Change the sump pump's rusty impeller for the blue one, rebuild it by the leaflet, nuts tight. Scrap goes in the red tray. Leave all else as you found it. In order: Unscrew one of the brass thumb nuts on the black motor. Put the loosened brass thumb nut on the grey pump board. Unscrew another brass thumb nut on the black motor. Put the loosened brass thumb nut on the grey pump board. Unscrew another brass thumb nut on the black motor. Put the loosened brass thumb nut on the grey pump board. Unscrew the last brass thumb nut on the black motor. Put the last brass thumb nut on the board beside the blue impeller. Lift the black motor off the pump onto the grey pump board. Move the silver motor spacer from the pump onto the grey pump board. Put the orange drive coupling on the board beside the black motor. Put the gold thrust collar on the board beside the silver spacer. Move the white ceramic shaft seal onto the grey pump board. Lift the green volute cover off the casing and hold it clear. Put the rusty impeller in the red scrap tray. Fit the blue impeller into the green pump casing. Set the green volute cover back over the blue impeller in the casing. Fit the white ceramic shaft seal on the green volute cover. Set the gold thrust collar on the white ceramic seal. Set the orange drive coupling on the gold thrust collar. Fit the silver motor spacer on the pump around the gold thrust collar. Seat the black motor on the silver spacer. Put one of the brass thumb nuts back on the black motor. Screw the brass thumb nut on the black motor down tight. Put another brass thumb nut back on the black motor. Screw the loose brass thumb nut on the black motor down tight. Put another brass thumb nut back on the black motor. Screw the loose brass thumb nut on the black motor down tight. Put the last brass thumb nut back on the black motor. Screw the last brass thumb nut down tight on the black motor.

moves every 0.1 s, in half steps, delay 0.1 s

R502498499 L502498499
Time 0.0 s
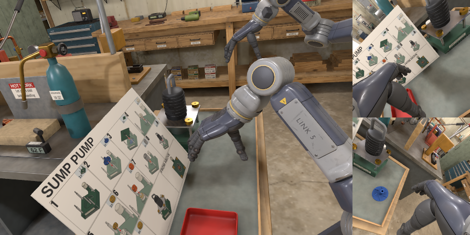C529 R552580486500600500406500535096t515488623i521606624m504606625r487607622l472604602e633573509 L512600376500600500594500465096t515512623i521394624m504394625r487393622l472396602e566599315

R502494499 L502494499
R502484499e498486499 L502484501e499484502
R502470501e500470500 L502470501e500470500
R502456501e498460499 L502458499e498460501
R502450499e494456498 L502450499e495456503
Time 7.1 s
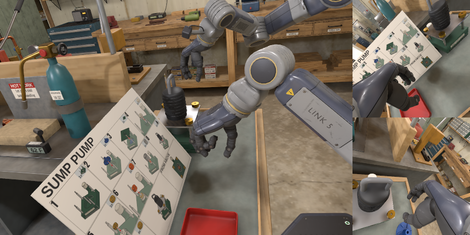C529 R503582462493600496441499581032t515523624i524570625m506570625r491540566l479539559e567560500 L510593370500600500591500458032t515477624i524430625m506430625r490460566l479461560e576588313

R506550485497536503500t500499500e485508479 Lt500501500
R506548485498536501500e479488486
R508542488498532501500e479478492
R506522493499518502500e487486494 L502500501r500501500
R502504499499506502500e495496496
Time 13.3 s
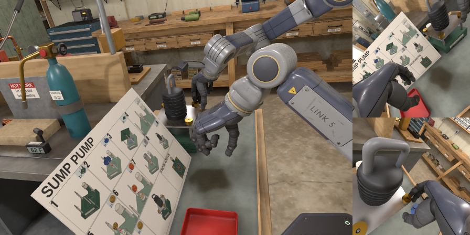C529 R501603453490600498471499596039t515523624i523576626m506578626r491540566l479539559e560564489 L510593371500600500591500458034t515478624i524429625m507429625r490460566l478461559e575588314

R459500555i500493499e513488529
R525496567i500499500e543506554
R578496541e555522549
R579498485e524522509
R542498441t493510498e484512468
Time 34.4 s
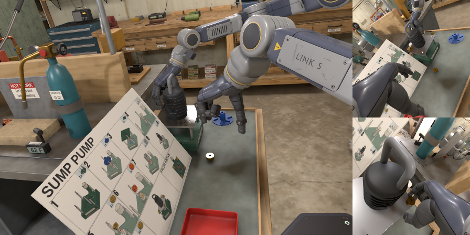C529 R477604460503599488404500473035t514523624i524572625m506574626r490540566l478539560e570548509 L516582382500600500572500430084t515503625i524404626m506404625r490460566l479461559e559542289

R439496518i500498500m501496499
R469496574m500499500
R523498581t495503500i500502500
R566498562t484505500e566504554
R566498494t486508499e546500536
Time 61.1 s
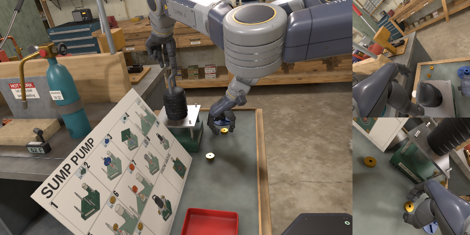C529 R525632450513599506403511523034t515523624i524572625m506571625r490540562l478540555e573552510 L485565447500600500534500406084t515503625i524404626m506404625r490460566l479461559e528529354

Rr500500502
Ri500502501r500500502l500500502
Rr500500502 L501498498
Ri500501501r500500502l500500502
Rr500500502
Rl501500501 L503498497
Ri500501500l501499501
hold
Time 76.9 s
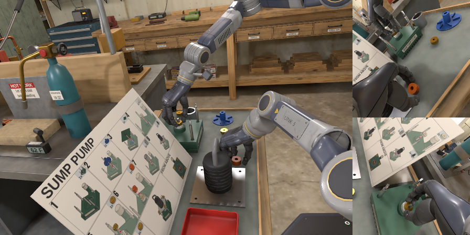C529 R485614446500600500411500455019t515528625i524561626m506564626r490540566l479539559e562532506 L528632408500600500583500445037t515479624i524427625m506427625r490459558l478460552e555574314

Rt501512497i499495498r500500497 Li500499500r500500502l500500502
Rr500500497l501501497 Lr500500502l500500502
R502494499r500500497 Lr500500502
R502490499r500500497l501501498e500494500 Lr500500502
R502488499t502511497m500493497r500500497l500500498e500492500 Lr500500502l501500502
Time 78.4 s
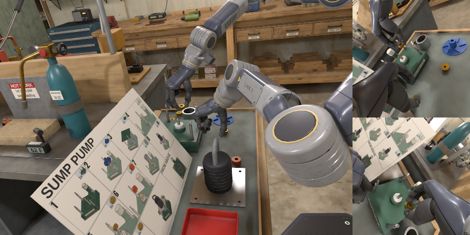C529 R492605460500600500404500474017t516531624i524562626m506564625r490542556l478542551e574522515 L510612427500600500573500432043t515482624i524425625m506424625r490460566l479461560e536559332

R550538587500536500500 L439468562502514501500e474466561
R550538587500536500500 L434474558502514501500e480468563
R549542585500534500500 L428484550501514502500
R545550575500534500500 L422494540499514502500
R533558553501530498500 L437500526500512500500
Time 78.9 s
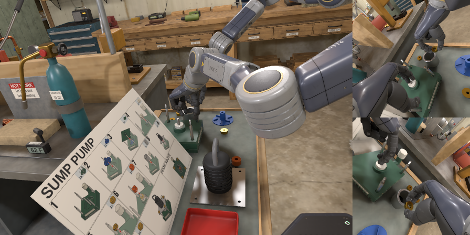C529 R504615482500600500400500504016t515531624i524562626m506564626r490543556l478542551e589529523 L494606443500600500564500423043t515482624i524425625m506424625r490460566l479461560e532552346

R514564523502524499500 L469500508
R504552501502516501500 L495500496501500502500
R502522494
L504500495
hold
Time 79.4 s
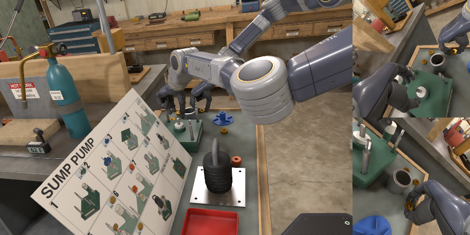C529 R509629489500600500403500523016t515531624i524562626m506564626r490543556l478542551e595544523 L485605446500600500560500420043t515482624i524425625m506424625r490460566l479461560e531551353

hold
hold
R501506498t502518495i498490497m499491496l500500501 L501526496
R501514498t504529488i497485494m499485493r500499501 L503550497t501490499i500505500m500505499r500500499l500500499
R501514498t505536483i497481492m499482491 L503550497t500498500i500502500m500503500r500499500l501500500
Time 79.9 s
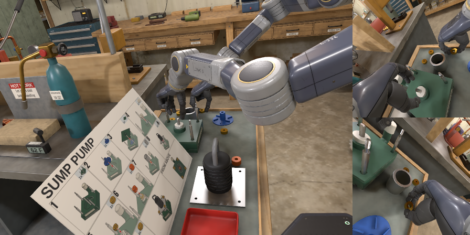C529 R509630490500600500403500523016t515531624i524562626m506563626r490543556l478542551e595545523 L485608446500600500560500420043t515482624i524425625m506424625r490460566l479461560e532552353

R501510496t503528489i498486495m500487494 L503536497t501489498i499506499m500506498r500499499l500500499e504512507
Rt501509498i499495499m500496499r500501499 L502520499t500499500i500503500m500502500r500500501l500500501
R502502499t500498500i499501500m500501500 Lt500498501i500504501m500504501
Rt500497500i499503500m500503500 Lt499505501i500503500
Rt500497500i499504500m500504500 Li500505500m500499500
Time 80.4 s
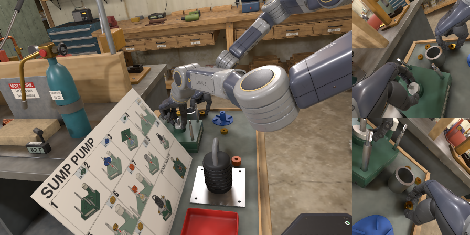C529 R508632489500600500403500523018t515530625i525562626m506564625r490543556l478542551e595547522 L485617446500600500560500420029t515475624i524431626m506430625r490460566l479461560e533555354

Rt500496500i500505500m500504500 L503500497i500506500
Rt500491500i500511500m500507500r500498503l500499501 Lt501490498i500504499m500505498r500500499l500500499
Rt500490500i500511500r500499503l501497503 Lt501488498i499504498r500500497l500500498
Rt499491500i499509500r500498506l500499503 Lt501489498m500506499l501500497
Rt499495500i499506500r500499504l501499505 Lt500491498i499505498m500505499r500500497
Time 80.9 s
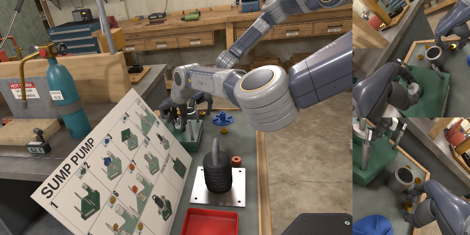C529 R508632490500600500403500523035t515522624i524572625m506572625r490542558l478540553e595547522 L485617446500600500560500420025t515473624i524434625m506432624r490460565l478461559e533555354

Rt500501500i500503499r500500502 Lt500491498i499507499m500506499l501499498
Rt500503500i500501499r500500502l501499504 Lt501490497i499507498r500499498l500499498
Ri500499500r500499504 Lt501488497i499508498m500507498r500499498
Ri500497501 L501496496t501486497i499508498m500508498l500499498
Rt500502500i500496501 L501494496i499509498r499499498
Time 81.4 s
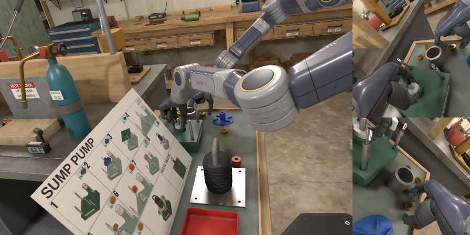C529 R509632490500600500403500523041t515519624i523577625m506573625r490540565l479539559e595547522 L485617446500600500560500420024t515473624i524434625m506433625r490459561l479460555e533555354

Rt500505499i500499500m500498499 L501490498t501485496m500509497l500500499
Rt501519496i500492498m500491497r500500498l500501498 L502486499t501484495i498510497
Rt500499500i500498500m501500500r499500500l500501500 L502480499t501482495i498511497m500510496
Rt500494501i500499500m500503501r500500501l500500501 L502476499t501481494
L503472497
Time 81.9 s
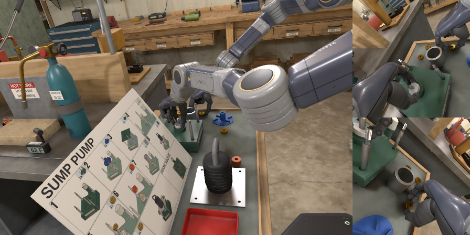C529 R508633490500600500403500523024t515530623i523570625m506568624r490540565l479539558e595547522 L485615446500600500560500420024t516472624i524434625m506433625r490458559l478460554e533555354

Ri501502501 L503466497t501479493i498512496m499512495
L502464499
R503494497t500494500i500505500m500505500 L502466499t502477492i498513496m499513495r500500499l500500499
R501470498t500492500i500510500m500508500e491476504 L503470497
R498444499e490456507 L504470495t502475491i498514496m500513495r500499499
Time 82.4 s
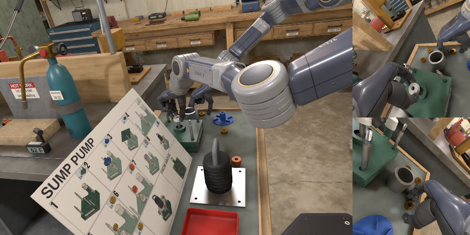C529 R509632489500600500403500523038t515520624i524574626m506574625r490540566l479539560e595547522 L485608446500600500560500420023t515472624i524434625m505434625r490458559l478460554e532552353

R488428490i500503500e482448505 L516472488500494500500t502474490i498514495m500513494r500499499
R476426481500498500500e471448500 L531478480500486500500e497492474
R470442460500486500500 L549506468500480500500t502472490i498515495m500515494r500500499l501499499e500500463
R470464444500476500500 L563532460501476498500t503471489i498515495e508520459
R470478436500470500500 L571544456499472498500t503470488m500515494
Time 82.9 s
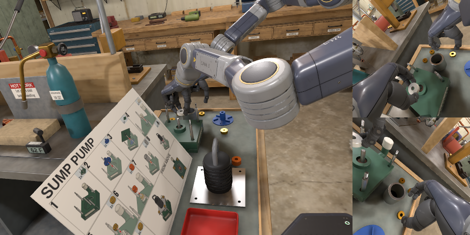C529 R503615484500600500401500516051t515514624i524580625m506580625r490540566l479539560e587533522 L493604441499600500569501427023t515472624i524435625m505434625r490458558l478459552e532552344

R470482436500466500500 L571544456500472500500t503469487i497516494m500515493r500499499
R472484438500464500500 L570544458500476500500t503468487m500516493l500500499
R474484437500464500500 L570546458500480500500t504467486i497517494e525540472
R472484436500466500500 L563550460498488499500e525536472
R472484436500466500500 L555552466e525534472
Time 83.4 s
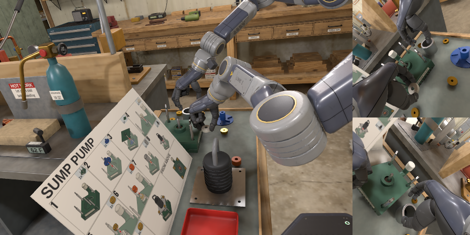C529 R495610466501600500401501483051t515514624i524580625m506580625r490540566l479539560e575527516 L512617430499600500583501445022t515472624i523435625m505434625r490457557l478459551e538563334

R472484436499466502500 L538554475t503470487i498516494r500500499e522530481
R472484436499466502500 L520550487t502477492i499512496m501512495l500499499e519526491
R474484437500466500500 L510530494e511514497
R475486441500466500500 Le502502499
R486490463500478500500
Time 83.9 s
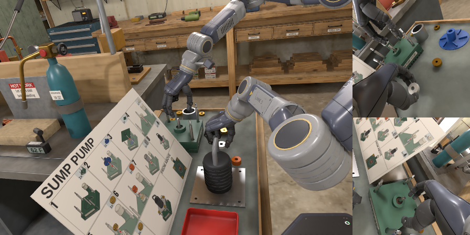C529 R487607451500600500410500456051t515514624i524580625m506580625r490540566l479539560e566527510 L519629425500600500584500445023t515472624i524435625m506434625r490457556l478458551e542569332

hold
hold
hold
hold
R502500499
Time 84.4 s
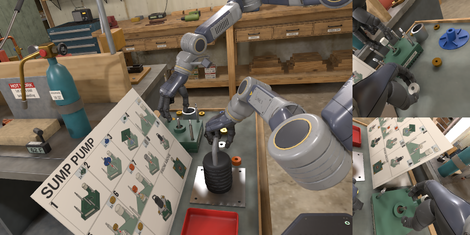C529 R485606446500600500415500447051t515514624i524580625m506580625r490540566l479539560e564528507 L519629425500600500583500445023t515472624i524435625m506434625r490457556l478458550e542569332

R502500501
R502500501
hold
hold
R502534499 L502508499t503472490i497513496m500514494
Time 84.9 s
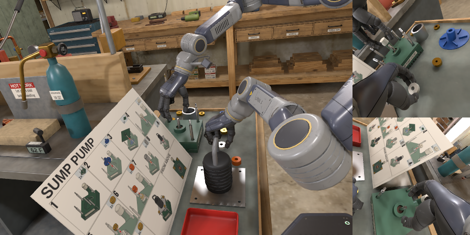C529 R485606446500600500415500447051t515514624i524580625m506580625r490540566l479539560e564529508 L519629425500600500583500445023t515472624i524435625m506434625r490457556l478458550e542569332

R502568499e493538490 L502516499t503472489i497514496
R502568499 L500514500
R502548499t500505500i500496500m500496500 L500510500t503478493i498511497m499511496
R504526499t500506500i500495500m500495500 L502506499t501492498i499504499m500504499
R502508499i500495500 Lt500501500i500499500m500499500
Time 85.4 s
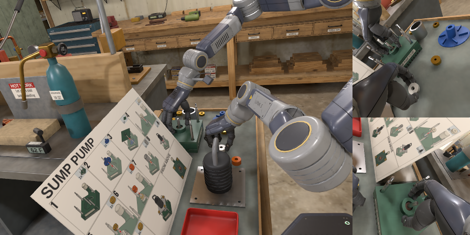C529 R485620446501600500415501447047t515516624i524578626m506578625r490540566l479539560e563536506 L519632425500600500583500445023t515472624i524435625m506434625r490457556l478458550e543570332

Rt500504500i500495500m500496500 L502500499t500502500i500498500m501498500
Rt500499500i500494500m500496500 Lt500503500i500497500m500497500
Ri500494500m500496500 Lt500503500i500496500m500496500
Ri500494500m500495500 Lt500508500i500492500m500492500r500502504l500502503
Ri500498500m501500500 Lt500506500m500495500r500501504l500501503
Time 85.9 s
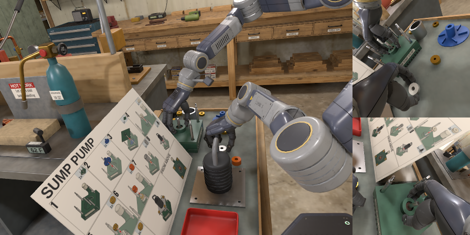C529 R485620446500600500415500447040t515517624i524572626m506571625r490540566l479539560e563537505 L519632425500600500583500445036t515478624i524428626m506427625r490458557l478458551e543570332

Rt501518497i499492498m500494498r500500498l500500499 Lm500497500r500502507l500501504
R506502500t503535490i498484495m499486494r500500497l501500497
Rt505544483i497478493m499480492r500500497 Lr500500503l501502504
Ri497478493r500500497l501501497 Lr500500502
Rt505543482i497476492m500479491r500500497 Lr500500502l501501503
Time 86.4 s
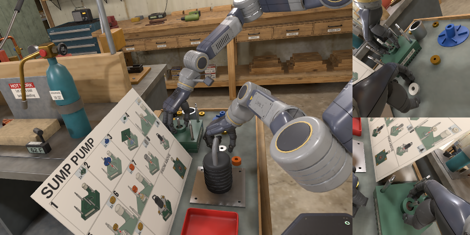C529 R485620446500600500415500447035t515521624i524571625m506571625r490540563l479539557e563537506 L519632425500600500583500445043t515482624i524424626m506424625r490459564l478461557e543570332

Rr500500497l500500498
Rr500500497l500500498 Lr500500501l500500502
R503498497
R503494497r500501497l500501498
R502490499
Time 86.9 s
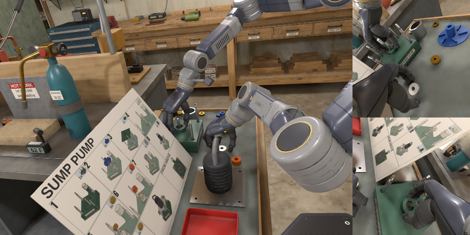C529 R485620446500600500415500447034t515521624i525571625m506571625r490540559l479540553e563537505 L519632425500600500583500445043t515482624i524424626m506424625r490460566l478461560e543570332

R502482499
R503468497r499501499l500501498
R503452497
R503442497e499464504
R505430497r500501499
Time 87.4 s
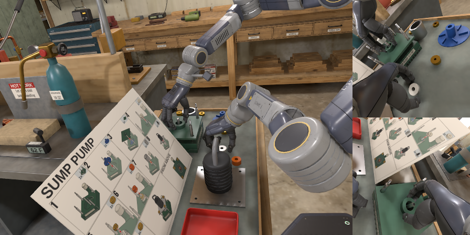C529 R485613447501600500415501447034t515521624i525571625m506571625r490541557l478541551e563532507 L519632425500600500583500445043t515482624i524424626m506424625r490460566l478461560e543571332

R503428497
R503432497
R503438497
R502438501e505472504 L502494499t500496501i500505500m500504500
R503442511e509476507 L498470499m500505500
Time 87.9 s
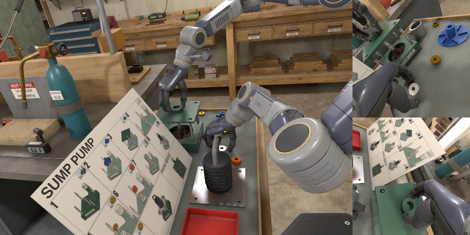C529 R485599446500600500415500447034t515521624i525571625m506571625r490542556l478541551e565525508 L519632425500600500583500445043t515482624i524424626m506424625r490460566l478461560e543571332

R506450524e517484513 L491444504502500501500t500496500
R509468550e527498522 L475428516502502501500t501490498i499506499m500505499r500500499l501500499e471460513
R510482576e537510529 L459422528500506500500t500499500i500501500m500501500r500500501l501500500e464448525
R512490589e541516530 L443428538500516500500i500499500m500499500
R514496591e544522529 L434438542500524500500
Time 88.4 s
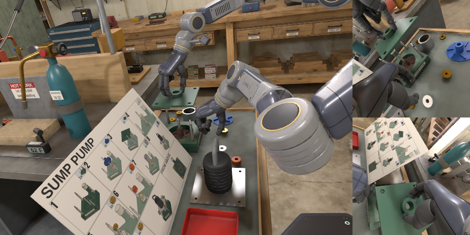C529 R487591460500600500415500447034t515521624i525571625m506571625r490542556l478541551e572523514 L511616430500600500581500442029t515475624i524431625m506431625r490460566l479461559e538562334

R514496591e540528526 L425450545500528500500
R514496589e540522522 L420462548500528500500
R515496587e533524516 L417478549502528501500
R512494589e528522512 L422490547501526502500r500500499
R512496589e524520509 L453496528501516502500
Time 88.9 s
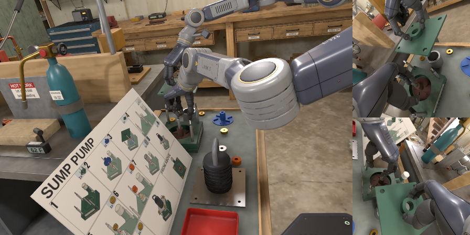C529 R490592486500600500415500447034t515521624i525571625m506571625r490542556l478541551e584529521 L489605444501600500564499423033t515477625i524429625m506429625r490460567l479461560e531549347

R514496581e515514506 L486500506
R509490548e508506502
R505488512e496500499
Re492498498
hold
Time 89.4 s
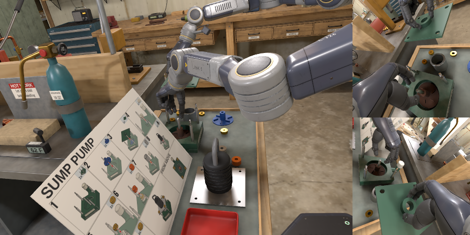C529 R491593501500600500415500447034t515521624i525571625m506571625r490542556l478541551e589533523 L485606447500600500560500420033t515477625i524429625m506429625r490460566l479461560e531549352

hold
hold
L505498497
R504490495
R504490493
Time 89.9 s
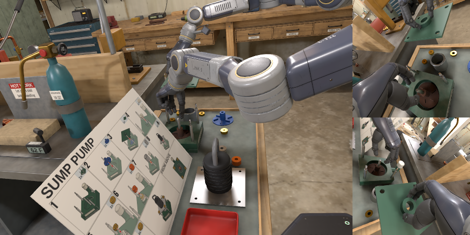C529 R491593500500600500415500447034t515521624i525571625m506571625r490542556l478541551e589533523 L485606447500600500560500420033t515477625i524429625m506429625r490460566l479461560e531549352

hold
hold
hold
L505524497t500495500i500504500m500504500
L505550497
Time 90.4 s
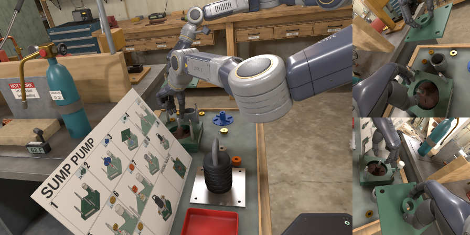C529 R491593500500600500415500447034t515521624i525571625m506571625r490542556l478541551e589532523 L485606446500600500560500420033t515477625i524430625m506429625r490460566l479461560e531549352

R503490497t506543482i496476492m499479492r500501500 L505556495t500497499i500501500m500501500
L505550495t501491498i500504499m500503499r500500499l500500499
L505540497t500497500i500502500m500501500r499500500e509514513
L503526497t500493498i499504499m500504499r500500498l500499498
L503514497t499504501i500503501m500503501r500500501l500500501
